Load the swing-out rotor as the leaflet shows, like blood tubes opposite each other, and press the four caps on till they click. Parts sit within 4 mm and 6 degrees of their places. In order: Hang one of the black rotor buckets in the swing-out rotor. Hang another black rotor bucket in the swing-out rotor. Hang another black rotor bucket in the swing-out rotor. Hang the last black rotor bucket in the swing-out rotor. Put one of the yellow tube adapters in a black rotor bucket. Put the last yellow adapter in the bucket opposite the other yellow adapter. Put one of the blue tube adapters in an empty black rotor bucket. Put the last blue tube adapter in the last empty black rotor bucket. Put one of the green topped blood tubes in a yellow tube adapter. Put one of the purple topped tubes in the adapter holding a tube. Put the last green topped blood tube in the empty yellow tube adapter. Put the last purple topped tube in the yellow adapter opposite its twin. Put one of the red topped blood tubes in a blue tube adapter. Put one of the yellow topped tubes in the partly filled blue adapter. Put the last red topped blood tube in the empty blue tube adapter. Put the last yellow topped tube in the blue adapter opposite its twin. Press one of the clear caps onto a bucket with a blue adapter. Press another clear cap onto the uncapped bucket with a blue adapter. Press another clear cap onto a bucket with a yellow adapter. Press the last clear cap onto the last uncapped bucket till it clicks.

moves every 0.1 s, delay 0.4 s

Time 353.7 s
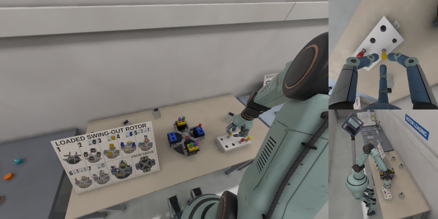C547 R602643342501600500449500586025t500479646i518510647m482510646e566519292

R499504500t500504500i495497500m504498500
Rt500504500i495497500m504498500
R500500500t500500499i499499499m501500500
Rt500503498i495497496m505497497
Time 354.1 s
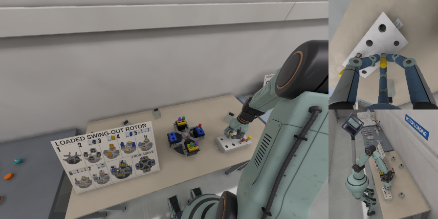C547 R602652342501600500449500586014t500485646i513508647m487508646e569523297

Rt500506497i491495494m509495495
Rm508495495
Ri492496496m507496496
Rt500504498i494496497m506497497
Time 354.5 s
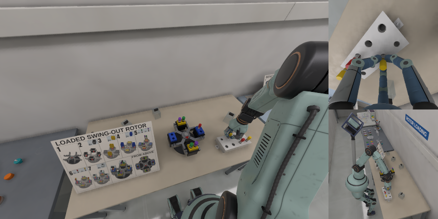C547 R602652342501600500449500586010t500486646i511506647m488507647e569523297

R500498500t500503499i495497498m505498498
R500487500
R499475500
R492464499500501500500
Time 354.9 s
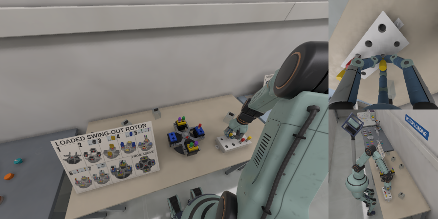C547 R602652342501600500449500586008t500488646i510506646m489506646e569523297

R483460499500503500500
R469465500500505500500
R457472500500507501500t500505497i493496496m506496496
R451477500500508501500m507496496
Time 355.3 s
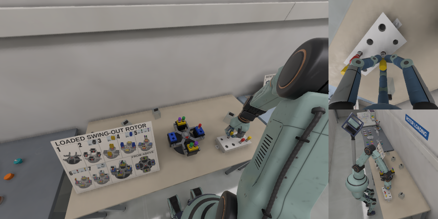C547 R601645342501600500450500586009t500487646i510506647m489506646e565518291

R451479500499508501500i492495496
R451479500499507501500
R452481500500507501500t500505498
R457484499500506501500i493496496
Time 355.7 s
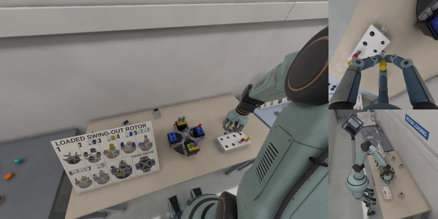C547 R586630342501600501457500590008t500487646i510506646m489506646e554512280

R462487499500505501500
R470493500500504501500
R477499501
R487503501500501501500t500504498i494497497m506497497
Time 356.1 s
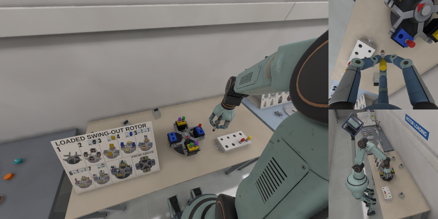C547 R565621341501600500467500595008t500487646i510506647m489506646e548509271

R495505500i495497498m504498498
R499504500
Ri495497497
Rt500503499
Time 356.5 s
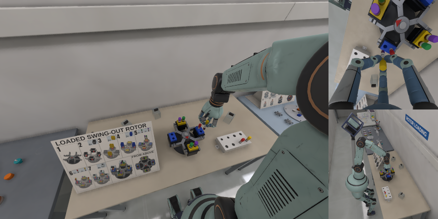C547 R553619341501600500472500596008t500487646i510506646m489506646e547508269

hold
hold
R501501500500500502500
R501501500500500504500
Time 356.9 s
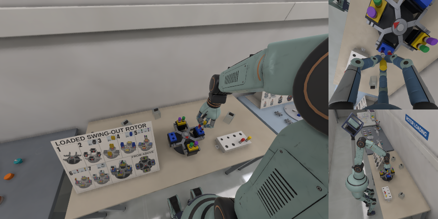C547 R553620341500600500472500596008t500487646i510506647m489506646e547508269

R501505500500500504500
R500509500
R500511500
R500510500
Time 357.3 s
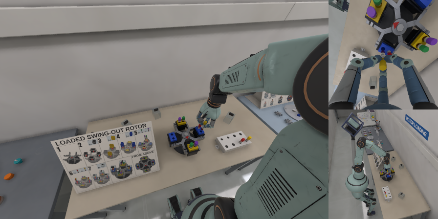C547 R553620341498600500472499596009t500487646i510506646m489506646e547508270

R500511500
R500513500
R500516500
R500517500
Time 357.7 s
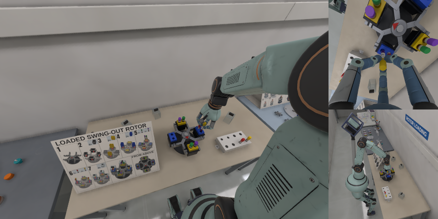C547 R553624341495600500472499596009t500487646i510506646m489506646e547509272

R500516500
R500513500
R500508500
R500505500
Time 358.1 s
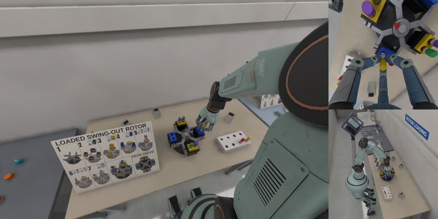C547 R553630341496600500472499596009t500487646i510506646m489506646e548511277

hold
hold
Rt500505498m505497497
hold
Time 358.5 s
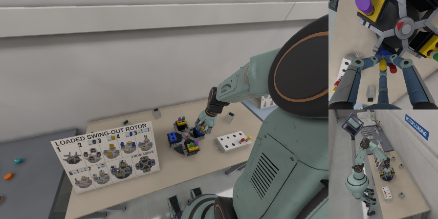C547 R553635341496600500472499596009t500487646i510506646m489506646e548512280

Rt500503498i496497498m504497498
Rt500501499i499499499m501499499
Rt500498500i501500500m499501500
Rt500497500i503502500m497502500
Rt500495500i504503500m496503500
Rt500494500i506504500m495503500
Rt500496500i505503500
hold
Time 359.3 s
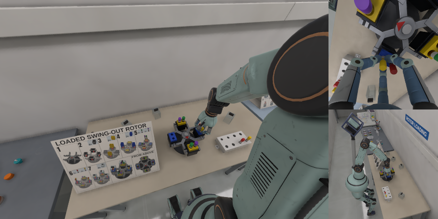C547 R553636341496600500472498596011t500486646i511506646m488506646e548512280

Rt500500501m499501501
hold
hold
hold
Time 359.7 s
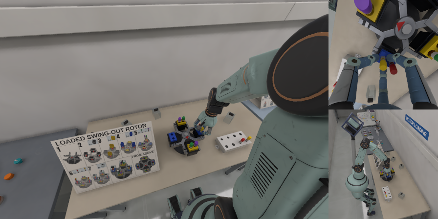C547 R553636341496600500472499596022t500480646i516510646m484509646e548512280

hold
R500487500
R503475500t500499500m499500500
R517474497
R532480495500499499500
R544491494500498499500
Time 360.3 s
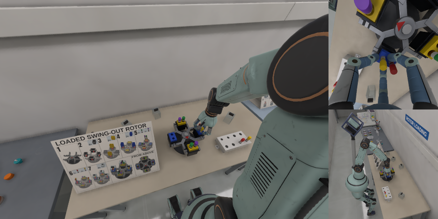C547 R553634341495600500472499596024t500480647i517510646m483510647e548511278

R551501493500498499500
R552507492500498498500
R552509492
R553510492499498498500
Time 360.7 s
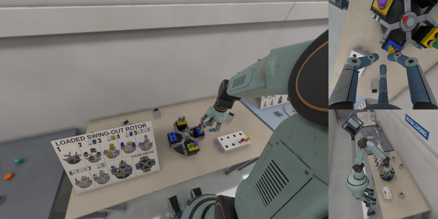C547 R565625340496600501471498596025t500479647i517510646m482510647e549509273

R553510492499498498500
R551511493500498498500
R549512493500498498500
R543514493500499497500
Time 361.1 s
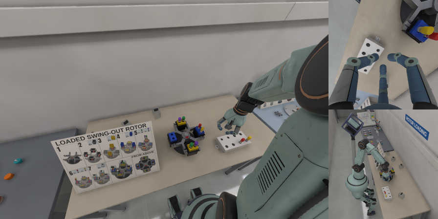C547 R588628336497600500468499595025t500479647i517510646m482510647e556511278

R535516495500499498500
R524517497
R514517498
R506514498
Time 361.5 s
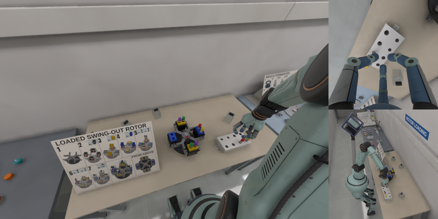C547 R609633333499600501466499594025t500479647i517510646m482510647e565515284

R501509500500500499500
R500504500
R500502500
hold
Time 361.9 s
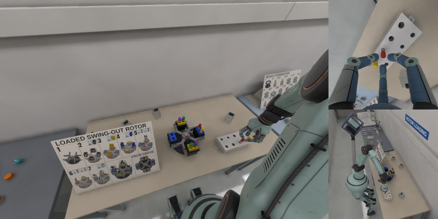C547 R616640332499600500465499594025t500479647i517510646m482510647e571518288

hold
hold
R500504502500500499500
R501509504t500506500i496498501m505497500
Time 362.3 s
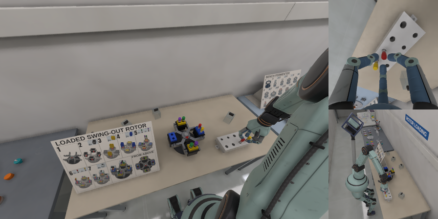C547 R616641332500600500465499594025t500479647i517510646m482510647e572518288

R501519503i496498501
R500527501t500506500i496497500m505497500
R500522500t500506499i494496499m506497499
R500511500t500506499i495496499m505497499
Rt500501499i498499499m502499499
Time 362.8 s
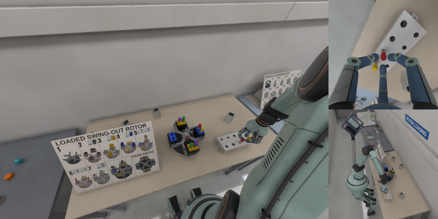C547 R617644333500600500465500594021t500482647i516510647m484509647e573520291

Rt500503498i495497497m505497497
Rt500505497i492496495m509496495
hold
Rm508496496
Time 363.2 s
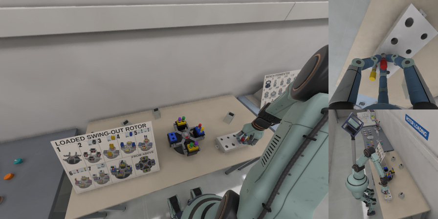C547 R617652333500600500465500594010t500488647i512507647m488506647e576523294

hold
hold
R500488500
R499474500
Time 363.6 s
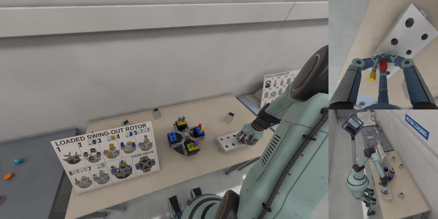C547 R617652333500600500465500594008t500489646i511506646m489506646e576523294

R494463500
R487459499
R472467499
R457477499499501500500
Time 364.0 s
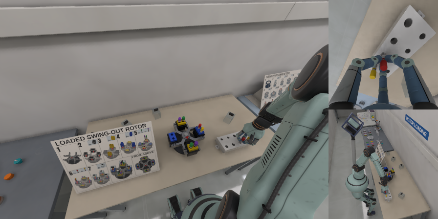C547 R616647333500600501465500594008t500489646i511506646m489506646e573521291

R450485499
R448489499500501501500
R448491498500501501500
R448491498500501501500
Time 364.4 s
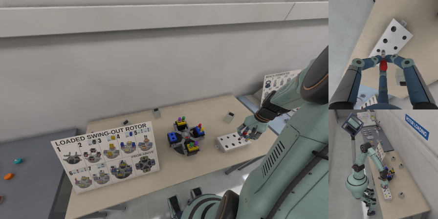C547 R605632333501600500466500594008t500489646i511506646m489506646e562513282

R447491499500501501500
R448492499500501501500
R448492499500501501500
R447492498
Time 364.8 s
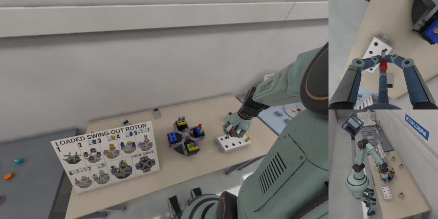C547 R582628332502600500467500594008t500489646i511506646m489506646e551509272

R447491498499501502500
R448492499499502502500
R447492500
R448492499500501501500
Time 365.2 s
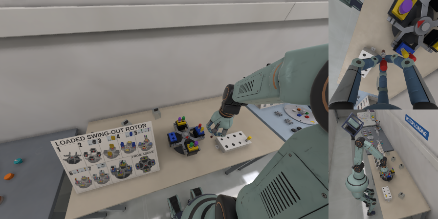C547 R559624331502600501469500595008t500489646i511506646m489506646e546507263

R449492499
R450492499
R455495499500501502500
R460497499
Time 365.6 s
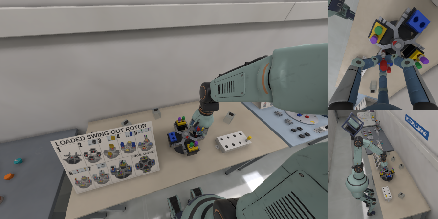C547 R537620330502600500471500596008t500489646i511506646m489506646e546506260

R470501499
R478505500
R488506500
R496506500
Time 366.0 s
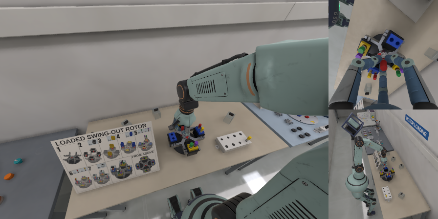C547 R517617329501600500472500596008t500489646i511506646m489506646e545507262

R499504500
R500502501
hold
hold
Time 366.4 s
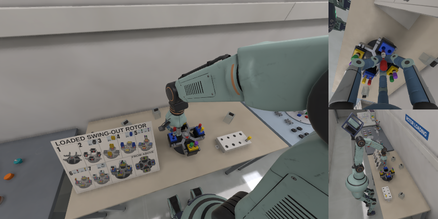C547 R511620329501600500472500596008t500489646i511506646m489506646e543507265

hold
R500505500
R501511500500501501500
R501512500
R500510500
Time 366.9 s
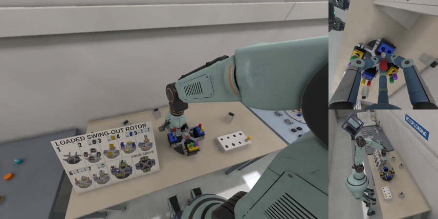C547 R511620329500600500472500596008t500489646i511506646m489506646e543508265

R500510499
R500513500
R500516500
R500518500
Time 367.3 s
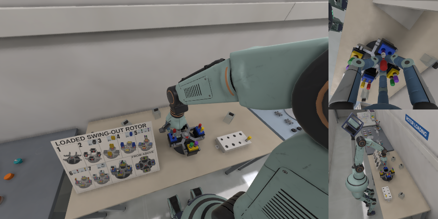C547 R511624329499600500473500596008t500489646i511506646m489506646e542508268

R500516500
R500513500
R500509500
R500505500
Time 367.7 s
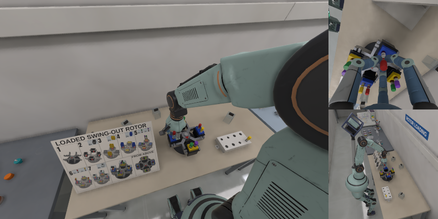C547 R511630329499600500473500596008t500489646i511506646m489506646e540510272

hold
hold
Rt500503498i495497497m506498497
Rt500501499i498499499m502499499
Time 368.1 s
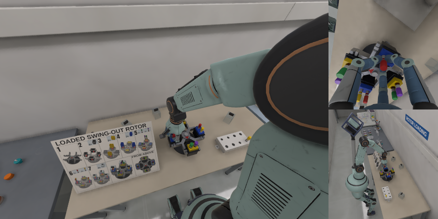C547 R511636329499600500473500596008t500489646i511506646m489506646e539511275

Rt500499500i501501500m499501500
Rt500497500i503502500m497502500
Rt500495500i504503500m496503500
Rt500494500i505503500m495503500
Rt500495501
hold
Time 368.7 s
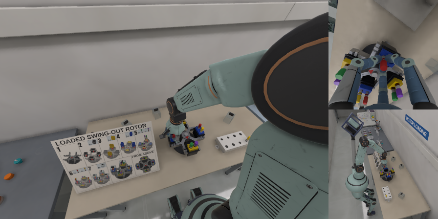C547 R511636329499600500473500596011t500487646i512507646m488506646e539511275

hold
hold
R500488500
R502475500t500499500m499501500
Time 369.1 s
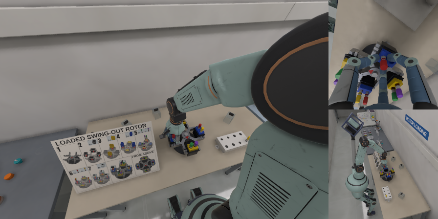C547 R511636329499600500473500596022t500481646i517510646m483509646e539511275

R512469500500501500500
R525469501500504500500
R538479502500505500500
R548492502500505499500
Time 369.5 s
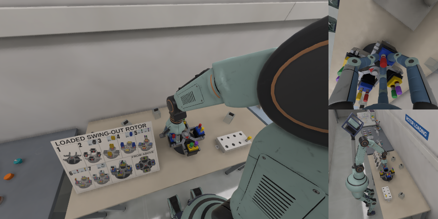C547 R512630329499600500473499596023t500481647i517510646m483509646e541509271

R552501502500506499500
R552505502500506499500
R552507502500505499500
R553507503500505499500
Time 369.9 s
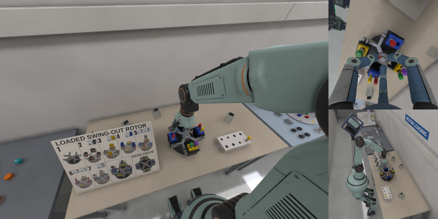C547 R527621330499600501479499598025t500480647i517510646m482510646e545507262

R552507502499506498500
R553507502499506498500
R552507502500505499500
R552507503500505499500
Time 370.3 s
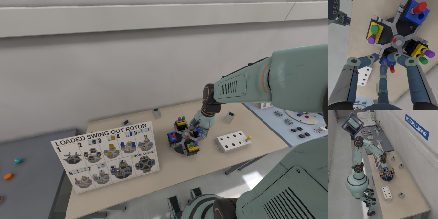C547 R549624331498600501487499599025t500480647i517510646m482510646e546507263

R552508503500506498500
R552508502500506498500
R552507502500505499500
R552507502500505499500
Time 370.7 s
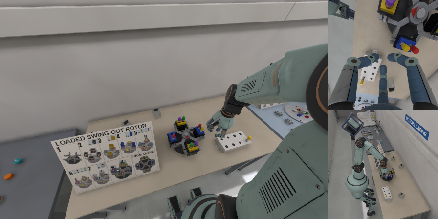C547 R572626333498600500495500600025t500480647i517510646m482510646e549508270

R552507502500506498500
R552508503500506498500
R551509503500505499500
R549510502500505499500
